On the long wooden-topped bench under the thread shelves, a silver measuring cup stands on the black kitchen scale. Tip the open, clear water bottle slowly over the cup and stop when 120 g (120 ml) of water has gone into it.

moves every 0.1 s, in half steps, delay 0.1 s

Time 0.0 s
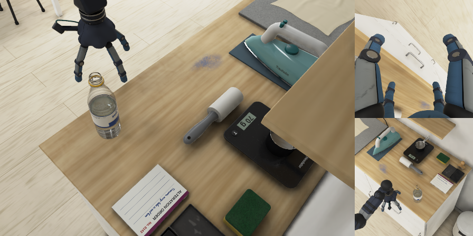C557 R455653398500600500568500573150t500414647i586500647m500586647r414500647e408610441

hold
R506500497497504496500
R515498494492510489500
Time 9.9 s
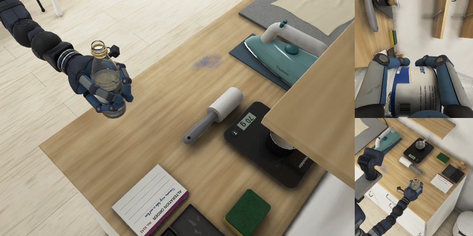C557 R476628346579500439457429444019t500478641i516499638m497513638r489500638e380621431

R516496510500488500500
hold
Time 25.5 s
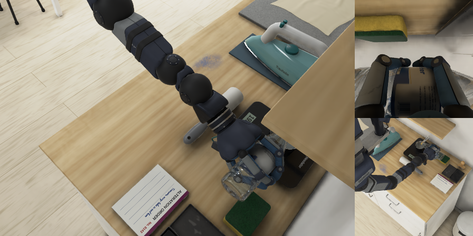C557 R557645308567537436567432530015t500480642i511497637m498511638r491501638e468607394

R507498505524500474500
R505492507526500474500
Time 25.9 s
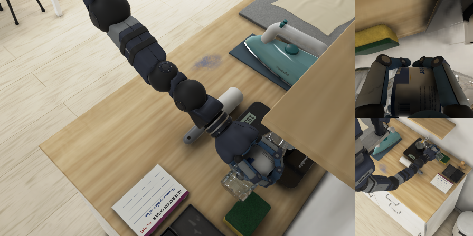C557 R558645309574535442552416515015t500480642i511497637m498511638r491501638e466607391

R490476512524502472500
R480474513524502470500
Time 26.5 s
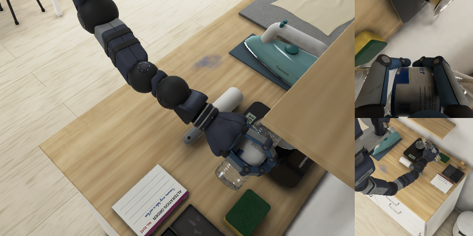C557 R553636313582525448522403489014t500480642i510497637m498511638r491501638e458611394

R462478516520508471500
R458482516520510473500
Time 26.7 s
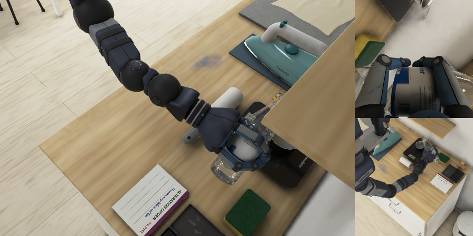C557 R550633315583520448511403480014t500480642i510497637m498511638r491501638e455613397

R454486517520512473500
R450488516518516473500
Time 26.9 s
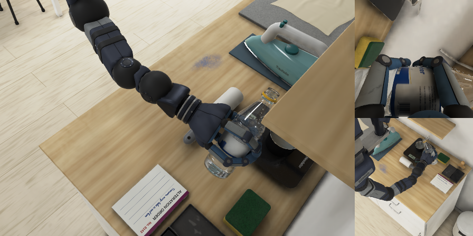C557 R545631317583515447500404472014t500480642i510497637m498511638r491501638e451615401

R448490518518518473500
R448492520518520473500
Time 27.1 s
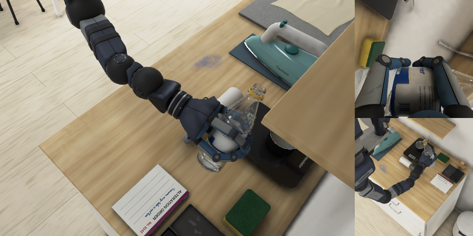C557 R539630319581511443488407466014t500480642i510497637m498511638r491501638e448617406

R446492518516520473500
R448492518516518473500
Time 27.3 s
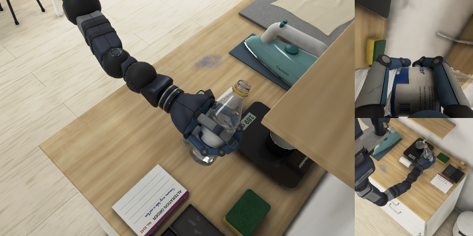C557 R534629321578507438476411460014t500480642i510496637m498511638r491501638e444619412

R450492516517518475500
R456494515515516480500
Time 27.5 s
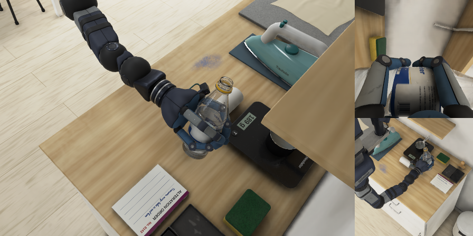C557 R528628323574503433465417457014t500480642i510496637m498511638r491501638e441620417

R463494512511514482500
R473496508508510485500
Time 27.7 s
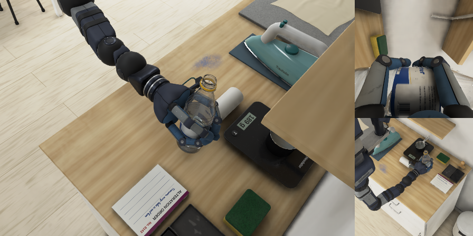C557 R522627324570502429455423455014t500480642i510496637m498511638r491501638e438620422

R481498507506508489500
R488498504
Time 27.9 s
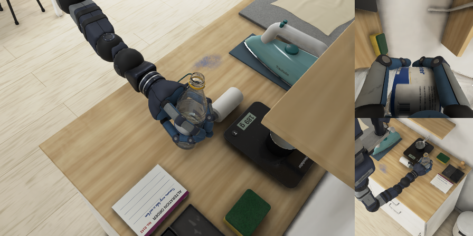C557 R520627325568500426450426454014t500480642i510496637m498511638r491501638e436621424

hold
hold
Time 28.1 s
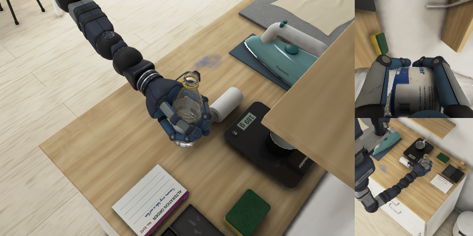C557 R518627326566499425446429454014t500480642i510496637m498511638r491501638e436621425

hold
hold
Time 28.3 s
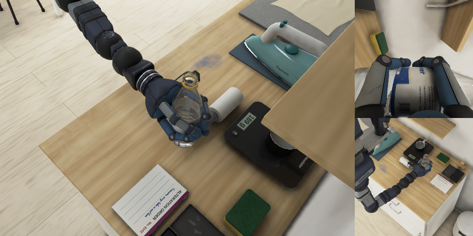C557 R518627326566499424446429454014t500480642i510496637m498511638r491501638e436621425

hold
hold
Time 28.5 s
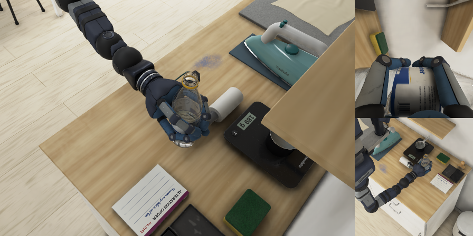C557 R518627326566499425446429454014t500480642i510496637m498511638r491501638e436621425

hold
hold
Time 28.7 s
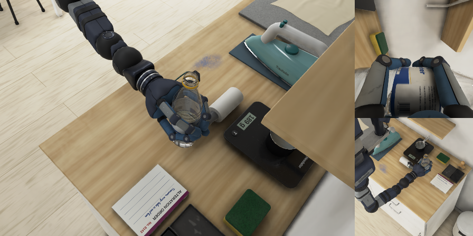C557 R518627326566499425447429454014t500480642i510496637m498511638r491501638e436621425

hold
B495498500
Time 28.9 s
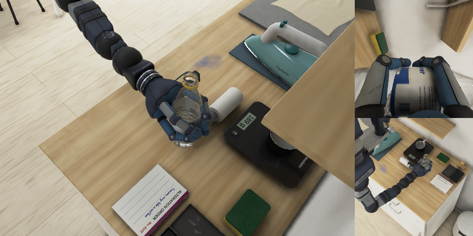C557 R518627326566499425447429454014t500480642i510496637m498511638r491501638e436621425

B485493500
B472487500
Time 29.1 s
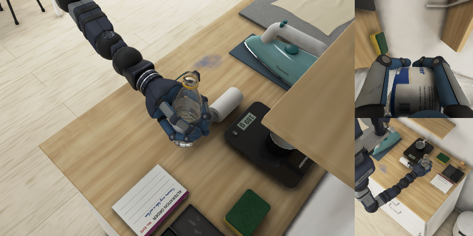C557 R517626326566499425446429454014t500480642i510496637m498511638r491501638e435621426

B460482500
B451478500
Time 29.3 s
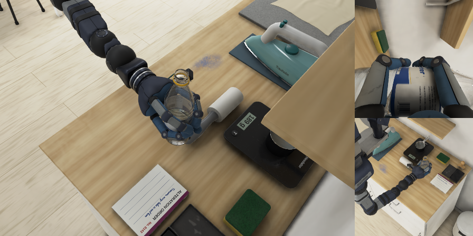C557 R514626327566499424446429454014t500480642i510496637m498511638r491501638e429621427

B446476500
B445476499
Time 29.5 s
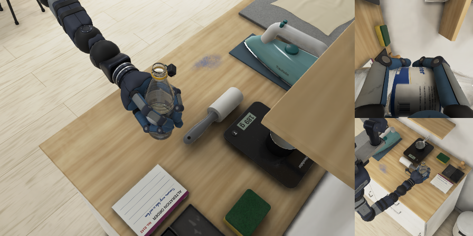C557 R501627331566499424446429454014t500480642i510496637m498511638r491501638e418621431

B448477499
B454479500
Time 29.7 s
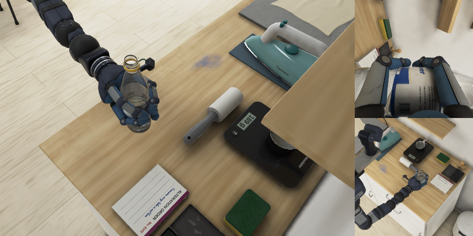C557 R488627336565499424446429454014t500480642i510496637m498511638r491501638e406621436

B463483500
B475488500
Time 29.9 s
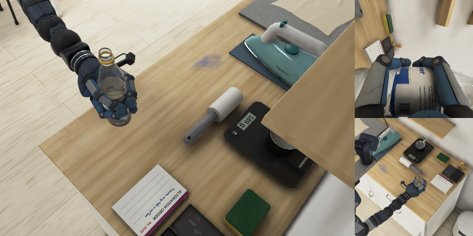C557 R477627339565500424447429454014t500480642i510496637m498511638r491501638e395621439

B488494500
hold
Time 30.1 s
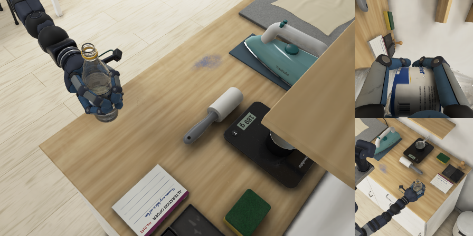C557 R471627341565500424447429454014t500480642i510496637m498511638r491501638e388621441

R504498499
hold
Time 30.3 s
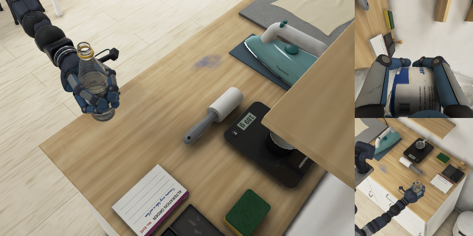C557 R469627342566499424447429454014t500480642i510496637m498511638r491501638e387621442

hold
hold
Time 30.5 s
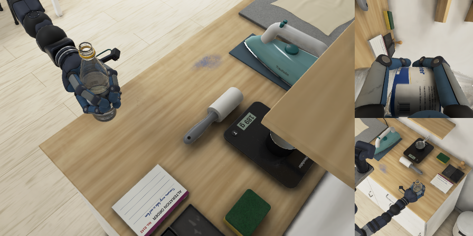C557 R470627342565499424446429454014t500480642i510496637m498511638r491501638e388621442

R500524500
R502548502
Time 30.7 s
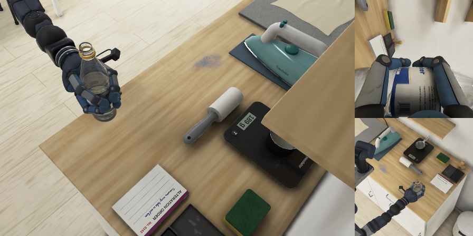C557 R470627342565499424446429454014t500480642i510496637m498511638r491501638e388621442

R502562502
R502564502
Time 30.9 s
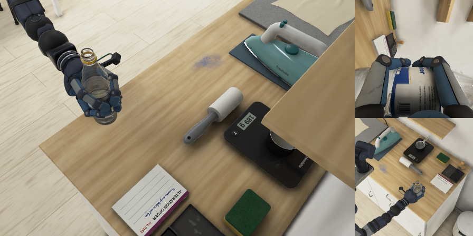C557 R470630342565499424446429454014t500480642i510496637m498511638r491501638e388621441

R502558500
R502548500
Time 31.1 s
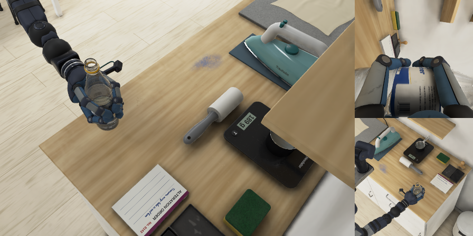C557 R470637342565499424446429454014t500480642i510496637m498511638r491501638e389621440

R500536500
R500524500
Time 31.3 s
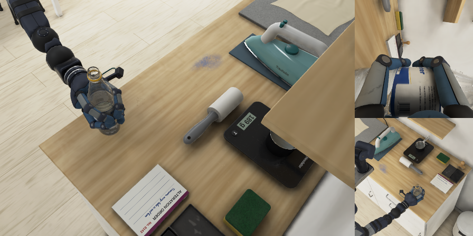C557 R470644342565499424446429454014t500480642i510496637m498511638r491501638e390620438

R500512500
R500504500
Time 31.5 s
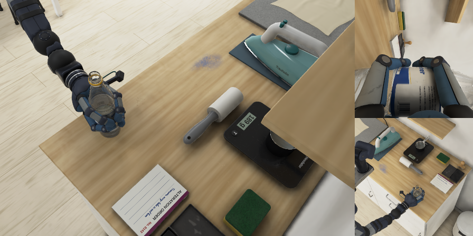C557 R470647342565499424446429454014t500480642i510496637m498511638r491501638e391620437

Rm502482491r519499490
hold
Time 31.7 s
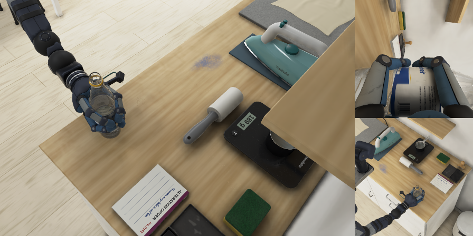C557 R470647342565499424446429454014t500481641i510497637m498511638r491501638e391620437

R500500500
hold
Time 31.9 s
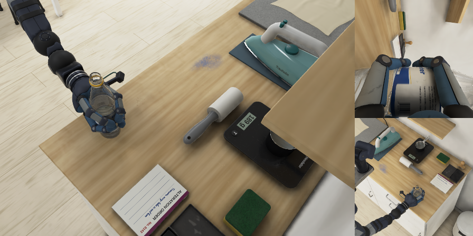C557 R470647342565500424447429454014t500481641i510496637m498511638r491501638e391620437

hold
hold
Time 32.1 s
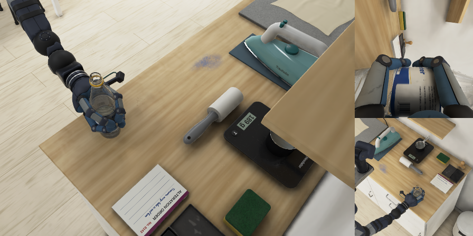C557 R470647342565500424447429454014t500481641i510496637m498510638r491501638e391620437

hold
hold
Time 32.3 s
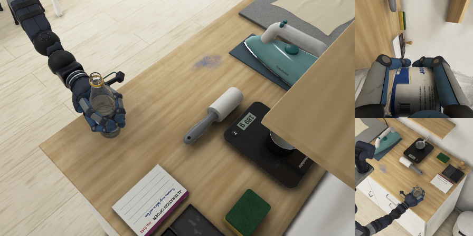C557 R470647342565500424447429454014t500481641i510496637m498510638r491501638e391620437

hold
hold
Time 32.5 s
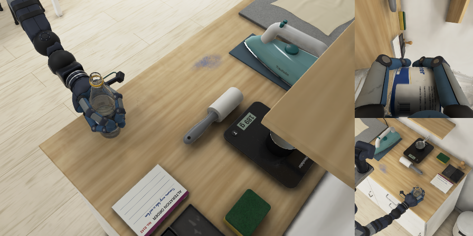C557 R470647342565500424447429454014t500481641i510496637m498510638r491501638e391620437

Rt500514494m502483490r517498490
Rt500507498i494502498m501492496r508499496
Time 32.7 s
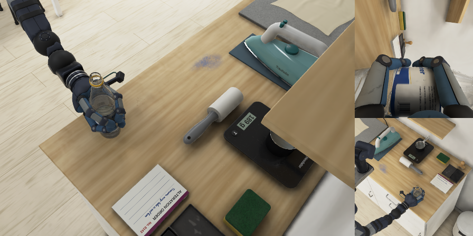C557 R470647342565500424447429454014t500481641i510496637m498510638r491501638e391620437

Rt500500499i500500501m501501500r499499500
Rt500500499i501500500m501502500r499499500
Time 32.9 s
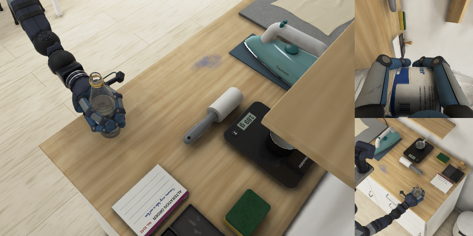C557 R470647342565500424447429454015t500480642i511496637m498511638r491501638e391620437

Rt500500499r500499500
Ri499502499m502500500r501498500
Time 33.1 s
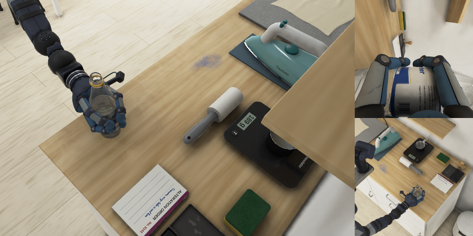C557 R470647342565500424447429454020t500478642i513495639m497514639r487502639e391620437

Rt500500499i499502499m502500500r501498499
Rt500496500i505503501m502505501r495498500
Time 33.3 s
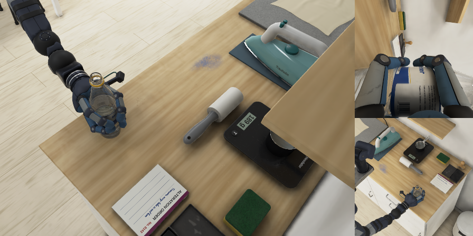C557 R470647342565500424447429454021t500477642i514495638m497514639r486502640e391620437

Rt500487503i517504506m503518505r482498504
Rt500479504i527505508m504528506r471497506
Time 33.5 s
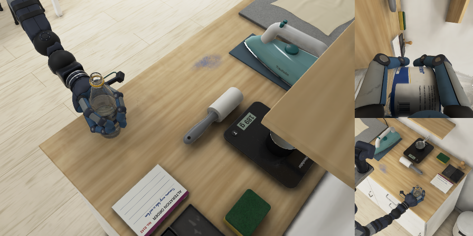C557 R470647342565500424447429454023t500476642i515495638m497515639r486502640e391620437

Rt500474503i533505506m504533505r465497505
Rt500483502i529504503m502525503r477499503
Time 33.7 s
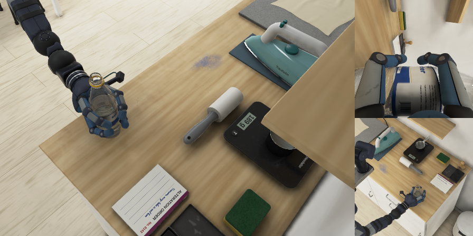C557 R470647342565500424447429454040t500469644i524497642m498524642r477501642e391620437

Rt500490501i516501501m500513501r487500501
Rt500493500i507499500m499507500r493501500
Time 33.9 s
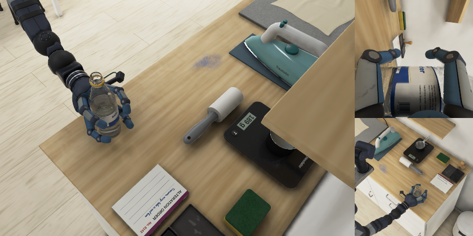C557 R470647342565500424447429454083t500450646i548501646m501548646r452499646e391620437

Rt500491500i505499500m499507500r492501500
Rt500490500i507499500m499509500r490500500
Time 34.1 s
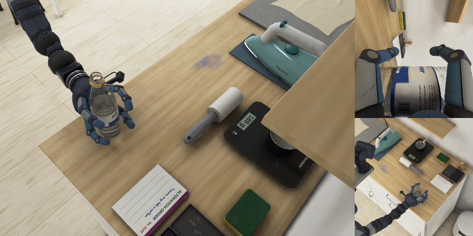C557 R470647342565500424447429454091t500446647i554501647m501553646r448500646e391620437

Rt500489500i510500500m500511500r489500500
Rt500489500i511500500m500511500r488500500
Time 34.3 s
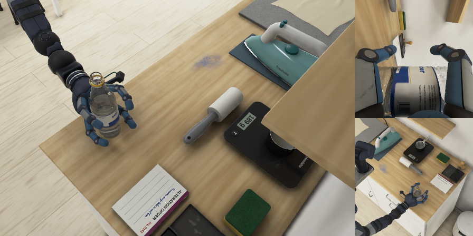C557 R470647342565500424447429454099t500441647i556500647m500556646r444500646e391620437

Rt500489500i512500500m500512500r488500500
Rt500488500i512500500m500512500r488500500
